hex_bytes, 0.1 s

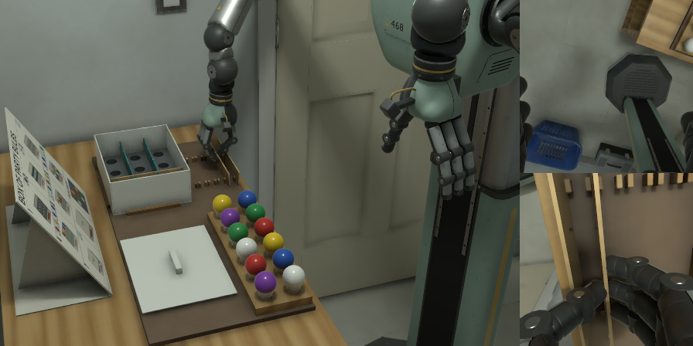R -108 959 1726, -9 100 -3, -94 -9 -32, 0, tips 0 -8 144, 23 7 146, 0 7 146, -23 7 146. L 248 567 990, 1 100 0, -55 0 84, 126, tips 0 76 145, 23 -74 147, 0 -74 147, -23 -74 147. Base. Camera 1014, 0 51 86, 100 0 0

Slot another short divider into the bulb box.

7FB803787800800800FFF800800800800800800800800800800800800800800800800800800000800800800800800800800800800800800800800800800
